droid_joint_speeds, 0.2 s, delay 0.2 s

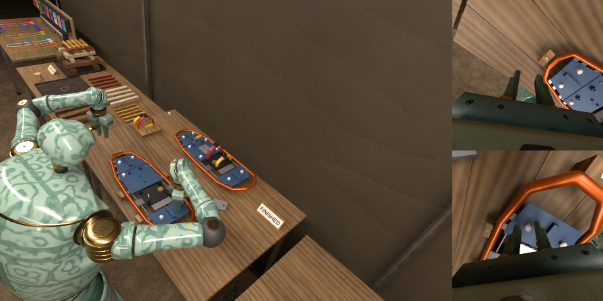R joints 101 44 -85 116 -129 114 89, 471 -170 875, 0 0 -100, -82 -58 0, 27. L joints 110 74 -81 115 144 -129 -72, 453 370 953, 0 1 -100, 34 -94 -1, 29. Torso joints 203. Base. Camera -77 -744 1829, 64 45 -62, 65 -75 12

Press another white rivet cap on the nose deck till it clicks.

[0.03, 0.00, 0.01, -0.01, 0.02, 0.02, -0.02, 0.76, 0.00, 0.00, 0.00, 0.00, 0.00, 0.00, 0.00, 0.73, 0.000, 0.000, 0.000, 0.00]
